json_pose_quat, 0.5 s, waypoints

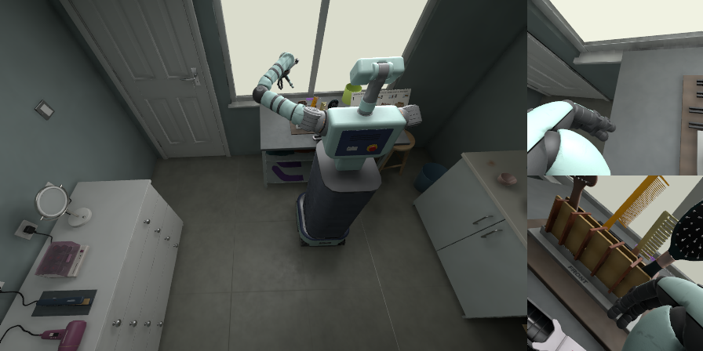R 379 -24 857, 1 21 -98, 98 17 5, 47, tips 13 9 104, 18 69 106, 3 69 105. L 504 309 1133, -19 -41 -89, -60 -68 43, 81, tips 13 9 104, 17 -88 105, 3 -88 105. Base. Camera -789 454 1996, 57 2 -82, -2 -100 -4
{"right": {"position": [0.379, -0.024, 0.857], "rotation": [0.064, -0.636, -0.764, -0.086], "gripper": 0.047, "thumb": [0.013, 0.009, 0.104], "index": [0.018, 0.069, 0.106], "middle": [0.003, 0.069, 0.105]}, "left": {"position": [0.504, 0.309, 1.133], "rotation": [0.229, 0.915, -0.331, -0.019], "gripper": 0.081, "thumb": [0.013, 0.009, 0.104], "index": [0.017, -0.088, 0.105], "middle": [0.003, -0.088, 0.105]}, "base": [0.000, 0.000, 0.000]}

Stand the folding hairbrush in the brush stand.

{"right": {"position": [0.385, -0.011, 0.810], "rotation": [0.064, -0.621, -0.780, -0.052], "middle": [0.003, 0.070, 0.105]}, "left": {"thumb": [0.013, 0.009, 0.103], "index": [0.018, -0.089, 0.104]}}
